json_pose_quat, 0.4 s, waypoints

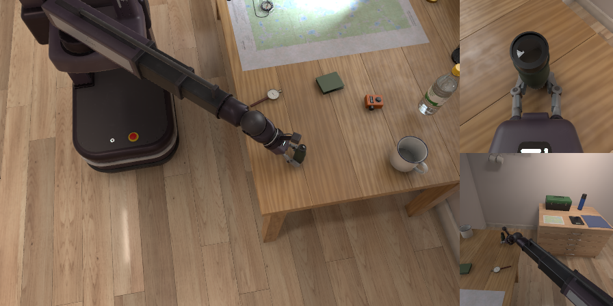R 648 653 15, 42 66 -62, 84 -54 -1, 29. Camera 1099 386 1120, -42 5 -91, 17 99 -2
{"arm": {"position": [0.648, 0.653, 0.015], "rotation": [0.212, -0.791, -0.430, -0.381], "gripper": 0.029}}

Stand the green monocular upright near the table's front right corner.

{"arm": {"gripper": 0.069}}
